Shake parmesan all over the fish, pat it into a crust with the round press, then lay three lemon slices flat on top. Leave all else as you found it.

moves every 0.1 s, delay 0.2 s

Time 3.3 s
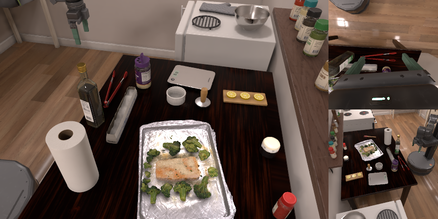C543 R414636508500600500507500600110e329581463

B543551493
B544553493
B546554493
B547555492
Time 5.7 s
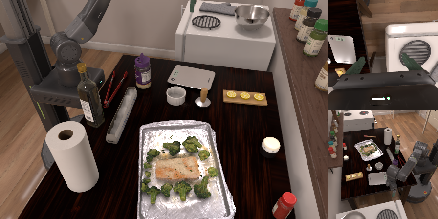C543 R541636591500600500518500598110e453581556

hold
hold
hold
hold
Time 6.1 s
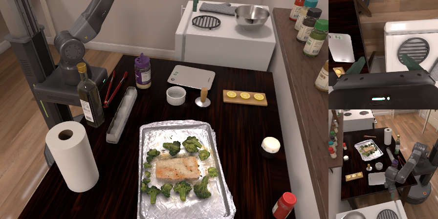C543 R544636593500600500518500598110e457581559

hold
R495501497501502500500
R490504495503504501500
R483508492507507502500
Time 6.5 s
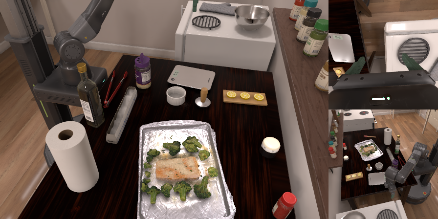C543 R544636593500600500519500598110e457581559

R479511489510511502500
R477511488512514501500
R478511490513516501500
R481510491512517501500
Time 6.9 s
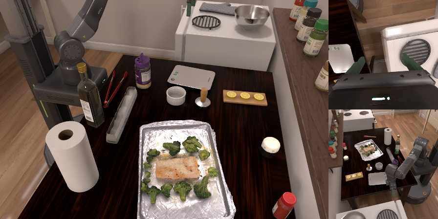C543 R536640589498599512532489594110e451573553

R483508492512517501500
R485507492512517500500
R486506492511517500500
R486506493511517501500
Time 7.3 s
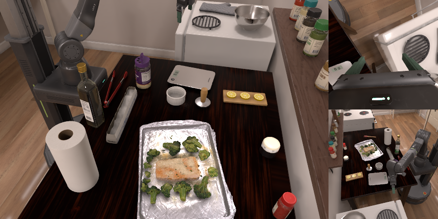C543 R529645586503595530555473579110e442563544

R487506493511517501500
R488505492510517501500
R488505492510517501500
R488505493510518500500
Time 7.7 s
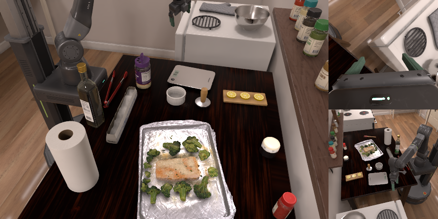C543 R523648583512589544573462557110e434557537

R489504493510518501500
R489504492510518501500
R490504492509518501500
R490504492509518501500
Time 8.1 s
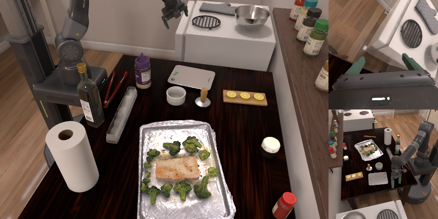C543 R519651580524582552585457529110e427553533

R490504492509518501500
R490503491509518501500
R490503491509518501500
R490503491509518501500
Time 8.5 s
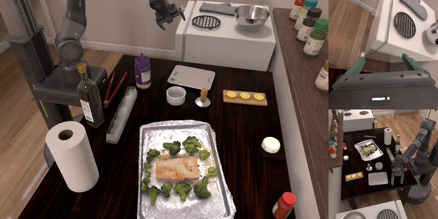C543 R514653576538575555590456498110e421551530

R490503490508519501500
R490502490508519500500
R490502490508518500500
R490501489508518500500
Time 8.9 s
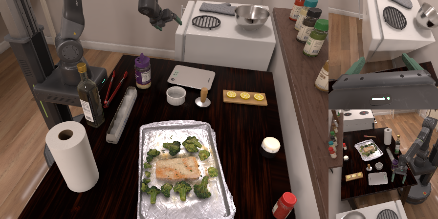C543 R510654572553568551585459466110e415549528

R490501488509519500500
R489501488509519500500
R489501487508518500500
R490501487508518499500
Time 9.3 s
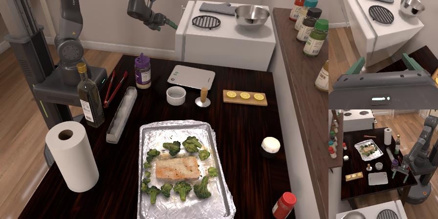C543 R506655568566562542571466439110e409547526

R490501487508519499500
R489501487508519499500
R488501486508519499500
R488501485507518499500
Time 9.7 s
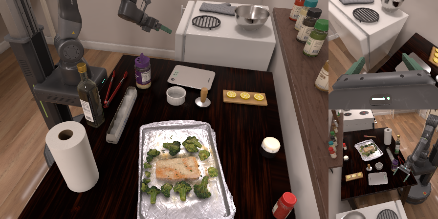C543 R501655562577556529550474417110e404546525

R488501485507519499500
R487500485507519498500
R487500485507519497500
R487500484507519498500
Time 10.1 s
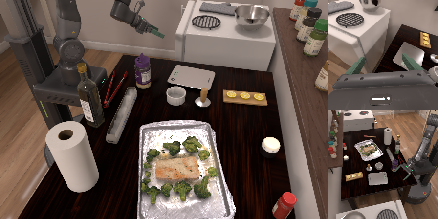C543 R496656556584552512523484404110e401546525

R487500484506519498500
R486500483505520497500
R485500483505520497500
R485500483504520497500
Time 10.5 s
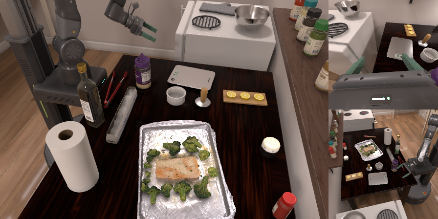C543 R490656549587549491494493400110e400546526

R485500482503520496500
R485500482503520496500
R484499482503520496500
R483499482502520496500
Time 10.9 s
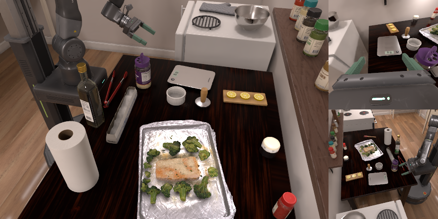C543 R483656541583545468464500407110e401546529

R483499482500520496500
R483500481499520496500
R484501481499520497500
R486503481497520498500
